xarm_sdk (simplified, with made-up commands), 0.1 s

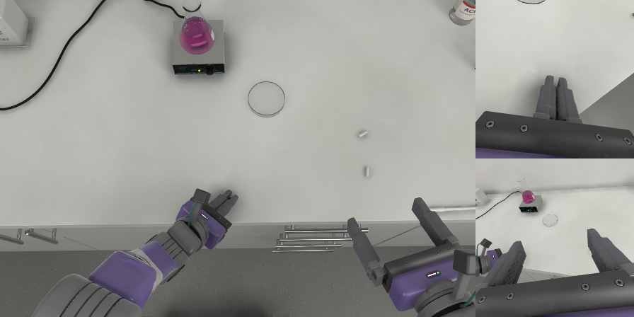R 329 -307 298, 86 25 -44, 28 -96 -1, 94. L 427 -69 18, 60 -51 -61, -64 -77 0, 7. Camera 215 -90 921, 32 0 -95, -1 -100 -1
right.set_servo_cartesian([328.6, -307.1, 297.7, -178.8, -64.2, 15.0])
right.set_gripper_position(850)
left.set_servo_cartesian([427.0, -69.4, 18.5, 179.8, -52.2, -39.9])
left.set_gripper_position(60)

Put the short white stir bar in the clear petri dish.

right.set_servo_cartesian([328.5, -307.1, 297.7, -178.8, -64.2, 15.0])
left.set_servo_cartesian([427.2, -69.5, 18.4, 179.8, -52.2, -39.9])
left.set_gripper_position(4)
